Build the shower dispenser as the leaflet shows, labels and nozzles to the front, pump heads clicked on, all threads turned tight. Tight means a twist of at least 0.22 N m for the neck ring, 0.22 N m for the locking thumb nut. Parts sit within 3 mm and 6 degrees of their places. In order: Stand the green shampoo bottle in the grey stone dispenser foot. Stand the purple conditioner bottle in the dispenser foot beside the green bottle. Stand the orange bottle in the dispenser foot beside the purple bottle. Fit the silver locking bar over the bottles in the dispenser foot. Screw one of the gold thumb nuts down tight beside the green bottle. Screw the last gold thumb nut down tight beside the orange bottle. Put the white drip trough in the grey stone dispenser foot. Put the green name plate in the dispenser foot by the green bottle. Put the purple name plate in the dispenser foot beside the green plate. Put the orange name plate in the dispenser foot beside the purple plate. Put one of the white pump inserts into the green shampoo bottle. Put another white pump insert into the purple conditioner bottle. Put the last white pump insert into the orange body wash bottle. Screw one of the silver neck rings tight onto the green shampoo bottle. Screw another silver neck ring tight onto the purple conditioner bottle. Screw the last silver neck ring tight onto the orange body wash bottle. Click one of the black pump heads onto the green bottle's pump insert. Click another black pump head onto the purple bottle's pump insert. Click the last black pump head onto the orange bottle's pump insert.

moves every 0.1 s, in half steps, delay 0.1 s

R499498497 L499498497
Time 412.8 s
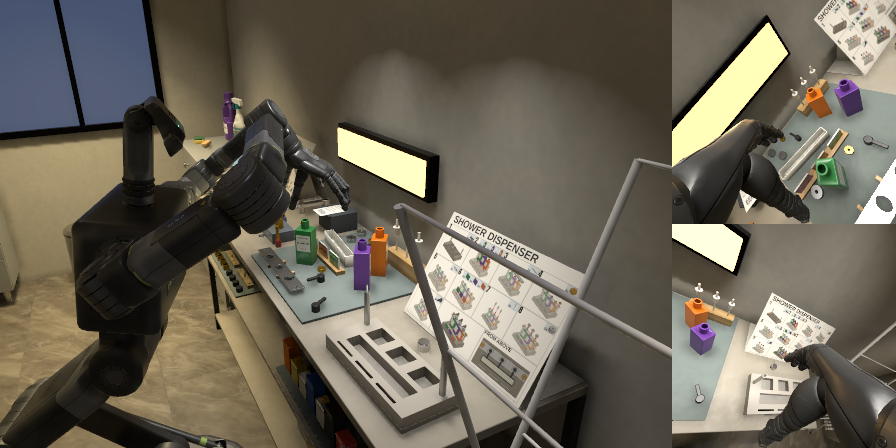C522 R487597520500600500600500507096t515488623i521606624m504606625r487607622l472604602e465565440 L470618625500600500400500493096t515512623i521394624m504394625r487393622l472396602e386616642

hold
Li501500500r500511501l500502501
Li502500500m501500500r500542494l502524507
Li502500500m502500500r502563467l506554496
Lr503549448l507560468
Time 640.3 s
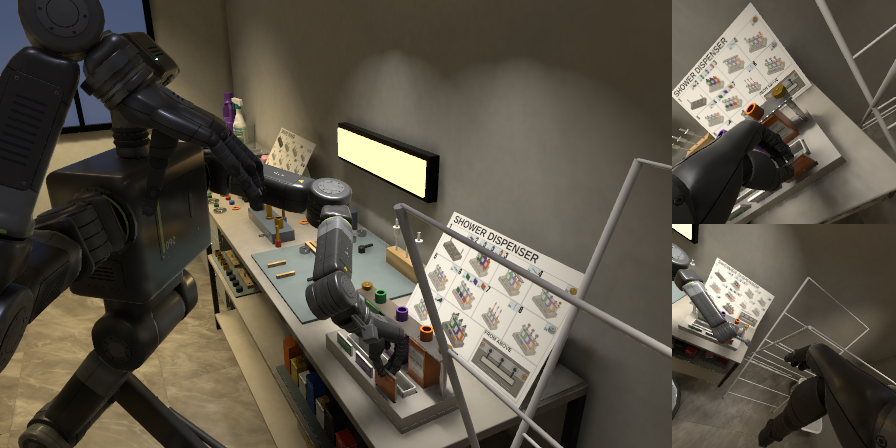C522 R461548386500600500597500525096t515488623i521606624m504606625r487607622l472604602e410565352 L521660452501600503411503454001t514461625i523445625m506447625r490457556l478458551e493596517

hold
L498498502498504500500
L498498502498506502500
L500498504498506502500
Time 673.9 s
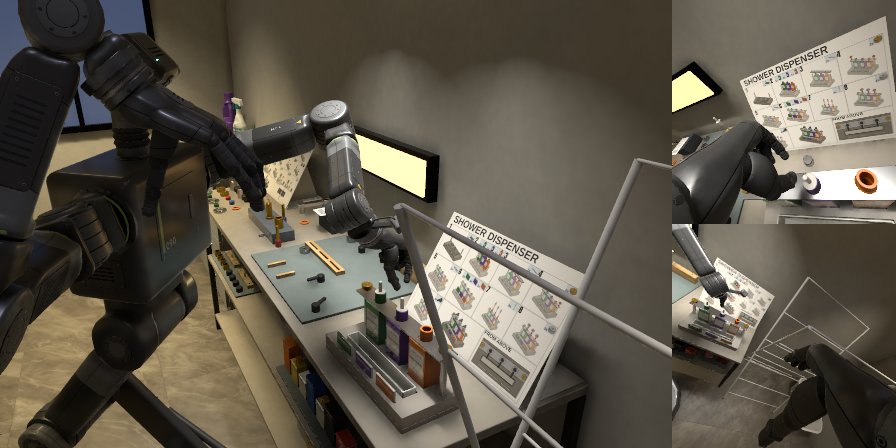C522 R461548386500600500597500525096t515488623i521606624m504606625r487607622l472604602e410565352 L532629494517598493437506423010t515471624i515436626m506456574r490460566l479461559e495557553

L507508608502488500500e482500581
L507508608500488500500e476498581
L507508606500486500500e472500579
L509508611502486500500
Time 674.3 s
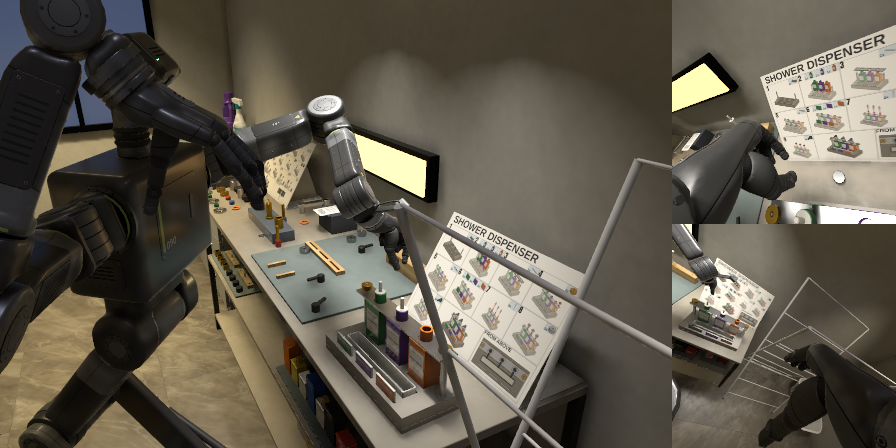C522 R461548386500600500597500525096t515488623i521606624m504606625r487607622l472604602e410566352 L534631517517598495444506417009t515470624i515436626m506457574r490460566l479461559e490557570

L507508608502488500500
L509506609502488500500
L507506610502486500500
L507506608500486500500i500501500
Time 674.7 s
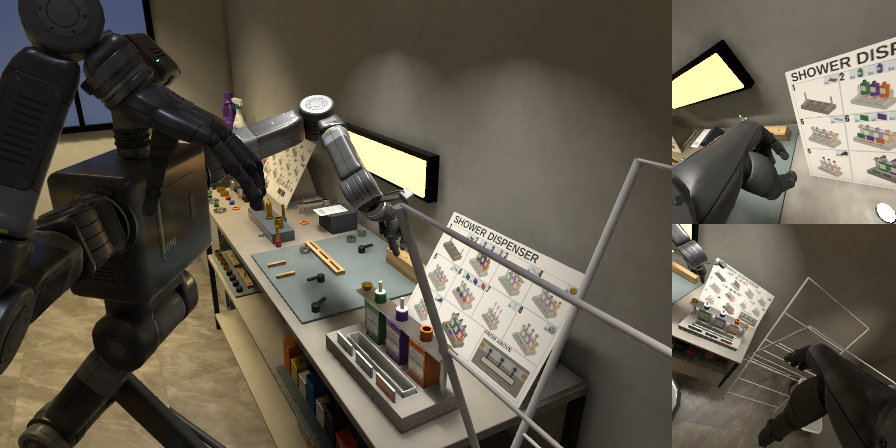C522 R461548386500600500597500525096t515488623i521606624m504606625r487607622l472604602e410566352 L536633540517598498452507413009t515470624i515436626m506457574r490460566l479461559e482560586

L509504609500488498500
L509504607502488498500
L507504608502486500500
L507502608500486500500e449534554
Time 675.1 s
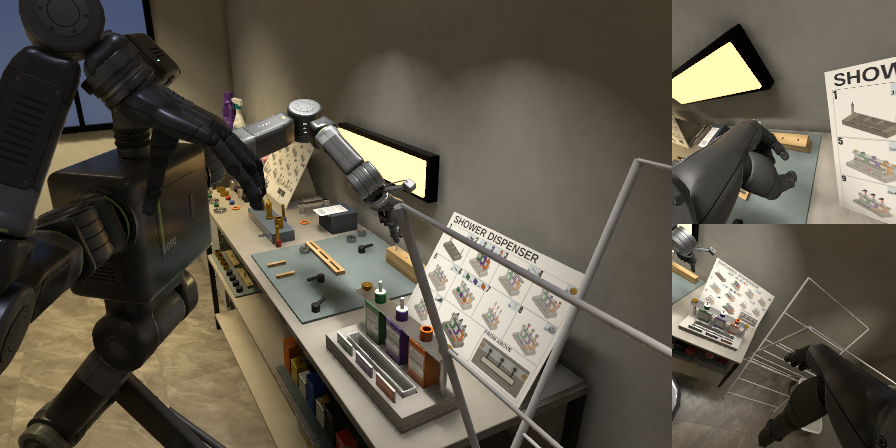C522 R461548386500600500597500525096t515488623i521606624m504606625r487607622l472604602e410566352 L538634563518598500460507409008t515470624i515437626m506457574r490460566l479461559e472565600

L509502609500488498500
L507502608502488498500t500499500
L507500606502486498500
L509500605502486498500
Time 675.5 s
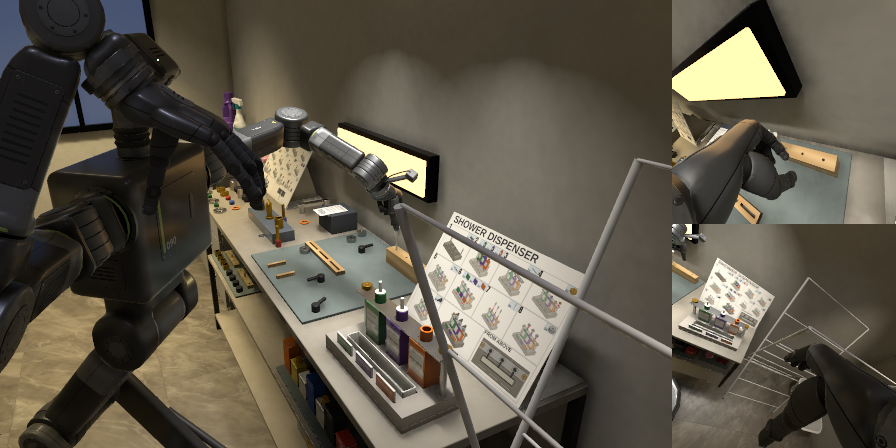C522 R461548387500600500597500525096t515488623i521606624m504606625r487607622l472604602e410565352 L540635586518598502469508405008t515470624i515437626m506457574r490460566l479461559e462571609

L509500607502488498500
L507502598500490498500e473506515
L504508576500490498500
L504512552
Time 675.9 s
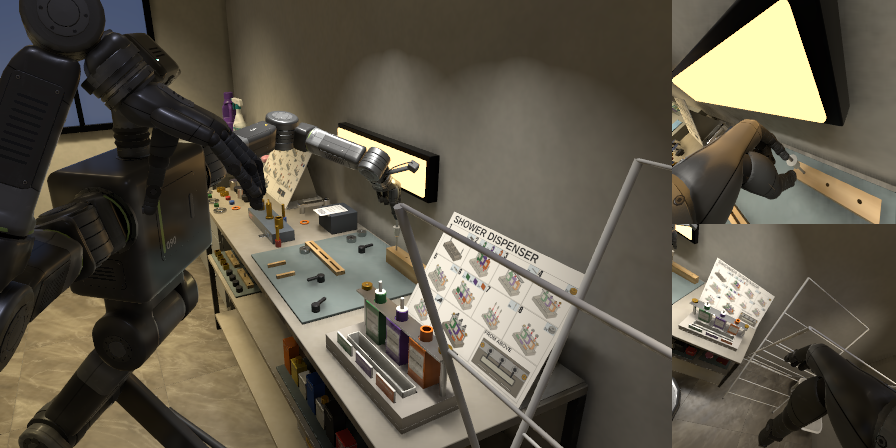C522 R461548387500600500597500525096t515488623i521606624m504606625r487607622l472604602e410565352 L542635608519598504478508403007t515469624i515437626m506457574r490460566l479461559e456573612

L501510524502496500500
hold
hold
hold
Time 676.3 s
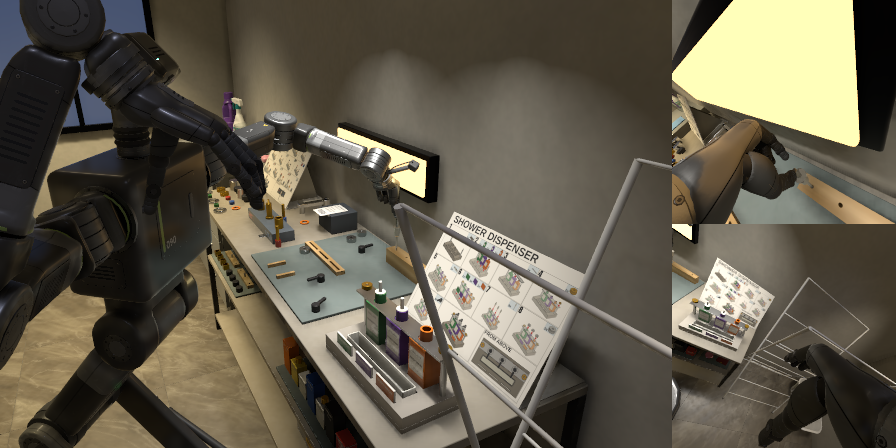C522 R461548387500600500597500525096t515488623i521606624m504606625r487607622l472604602e410565352 L542637613519598505480509402007t515469624i515437626m506457574r490460566l479461559e456573612

hold
L500498498
L502498496
hold
hold
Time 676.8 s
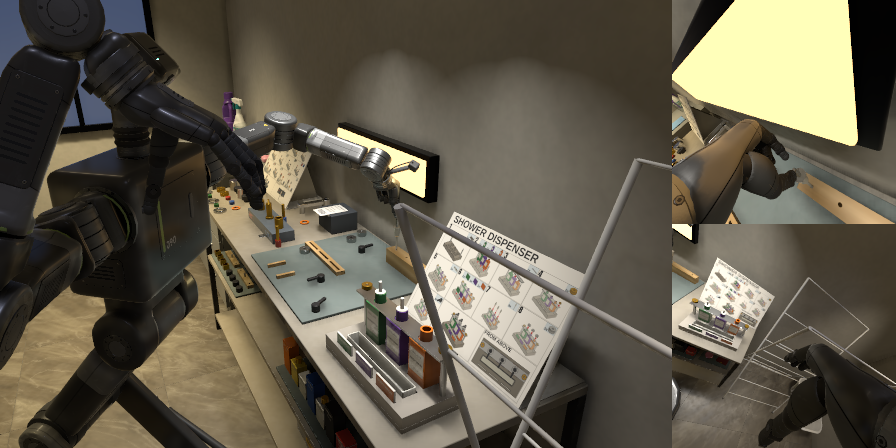C522 R461548387500600500597500525096t515488623i521606624m504606625r487607622l472604602e410565352 L542637612519598505480509402007t515469624i515437626m506457574r490460566l479461559e456573612

hold
L498514498
L498532498
L500538500
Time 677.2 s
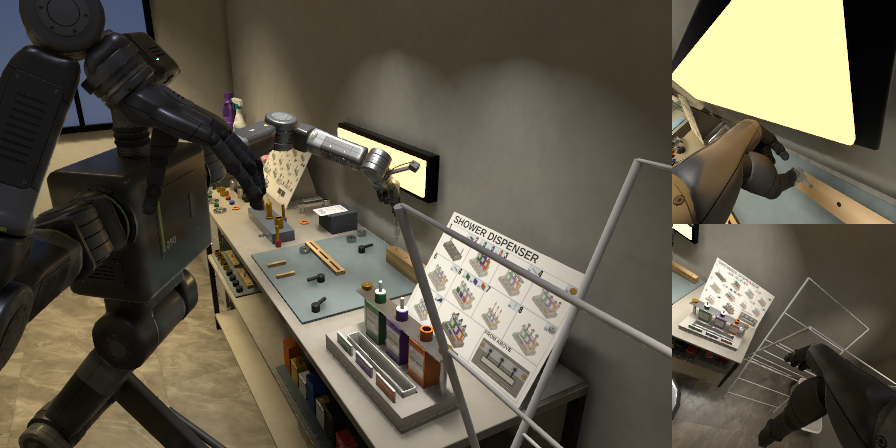C522 R461548387500600500597500525096t515488623i521606624m504606625r487607622l472604602e410565352 L542639612519598505480509402007t515469624i515437626m506457574r490460566l479461559e457574612

L500532500
L500518500
hold
hold
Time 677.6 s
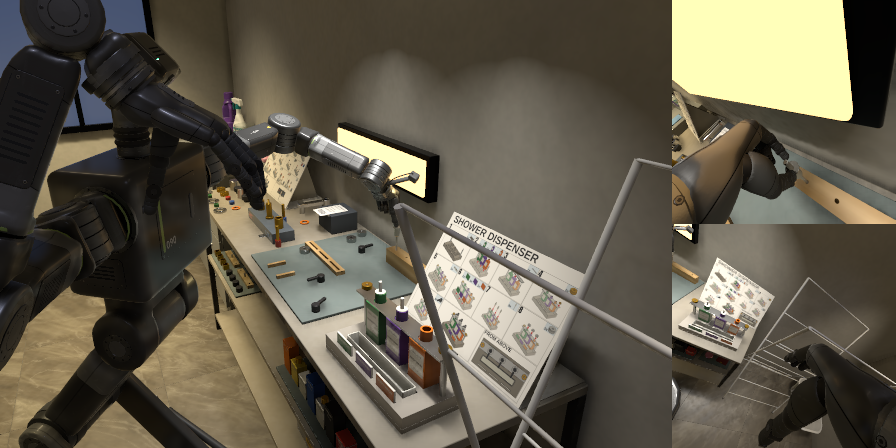C522 R461548387500600500597500525096t515488623i521606624m504606625r487607622l472604602e410565352 L542645612519598505480509402007t515469624i515437626m506457574r490460566l479461559e458575611

L498498498t500498500i500504500
Lt500496500i501506500
Lt500496500i501507500
Lt500496500i501507500
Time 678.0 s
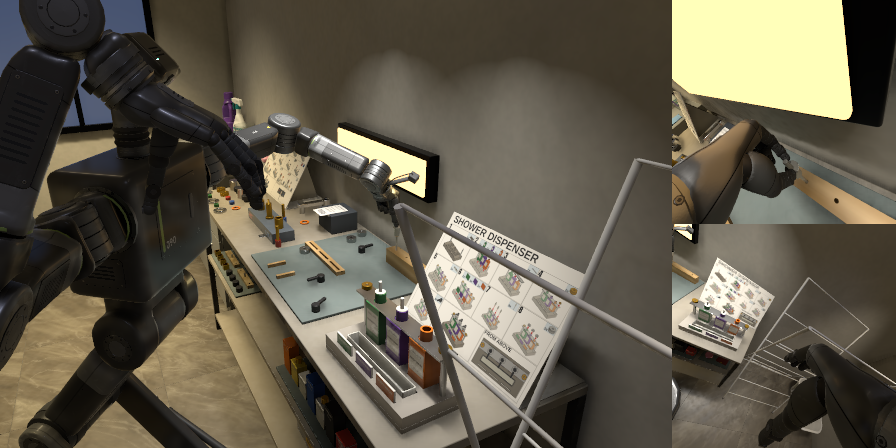C522 R461548387500600500597500525096t515488623i521606624m504606625r487607622l472604602e410565352 L542645612519598505480509402002t515466624i516442626m506457574r490460566l479461559e458575611

Lt499496500i500507499
Lt499499500i500504499
Lt500495498i501506498
Lt502491497i502509497m500500497r500500497l500500498
